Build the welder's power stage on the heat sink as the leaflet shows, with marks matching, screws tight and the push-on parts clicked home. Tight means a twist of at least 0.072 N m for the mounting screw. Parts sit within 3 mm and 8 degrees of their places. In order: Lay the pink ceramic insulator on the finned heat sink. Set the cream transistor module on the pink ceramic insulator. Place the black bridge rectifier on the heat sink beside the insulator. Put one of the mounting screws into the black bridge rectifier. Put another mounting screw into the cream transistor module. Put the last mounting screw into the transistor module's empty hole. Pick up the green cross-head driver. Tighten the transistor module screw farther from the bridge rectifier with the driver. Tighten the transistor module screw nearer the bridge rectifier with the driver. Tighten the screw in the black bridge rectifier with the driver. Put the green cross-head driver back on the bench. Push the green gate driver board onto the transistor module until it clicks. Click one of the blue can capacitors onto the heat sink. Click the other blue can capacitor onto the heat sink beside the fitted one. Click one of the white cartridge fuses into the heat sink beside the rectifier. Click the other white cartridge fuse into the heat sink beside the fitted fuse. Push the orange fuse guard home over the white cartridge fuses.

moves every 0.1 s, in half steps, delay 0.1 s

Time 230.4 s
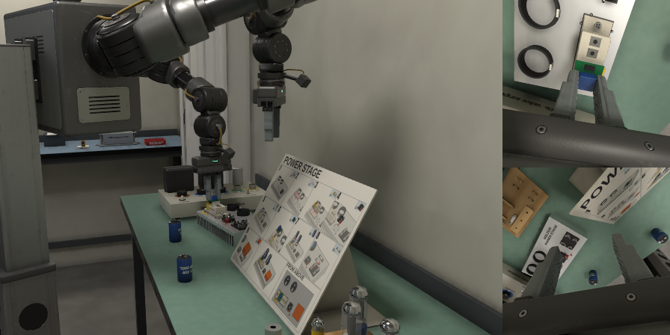C511 R513549575500600500474500403060e529459520 L471603637503600495413500450019e431503678

L501526499
hold
L503526500
hold
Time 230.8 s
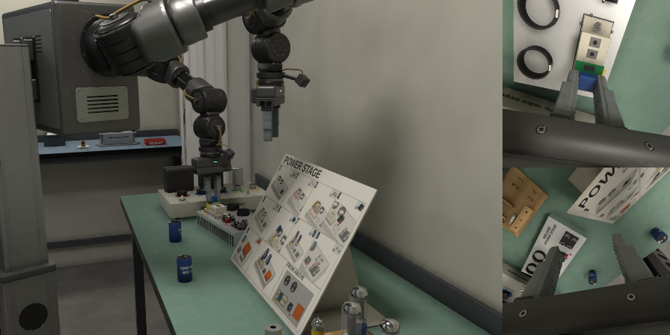C511 R513549575500600500474500403060e529459521 L471603637504600495413501451019e432503677

hold
L500512500
L501500499
L500496497
hold
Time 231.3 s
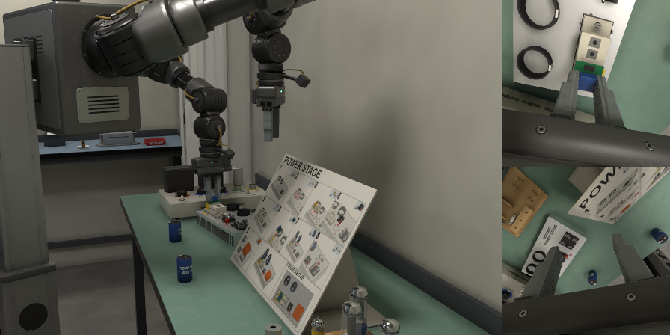C511 R513549576500600500474500403060e529459520 L471603637503600495413500451019e432502677

hold
hold
hold
hold
